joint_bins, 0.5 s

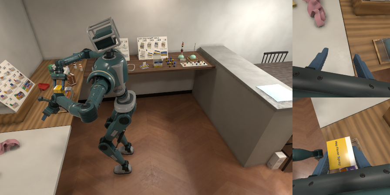R joints 84 30 -84 94 -76 60 -32, 476 23 999, -1 61 -79, 100 2 0, 56. L joints 64 97 -71 135 -118 51 41, 411 349 993, 63 -9 -77, -14 -99 0, 66. Torso joints 401. Base. Camera -283 1212 1776, 2 -81 -58, -100 -3 1

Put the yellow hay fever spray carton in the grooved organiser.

121 114 129 117 135 137 97 106 128 128 128 128 128 128 128 153 128 128 128 128
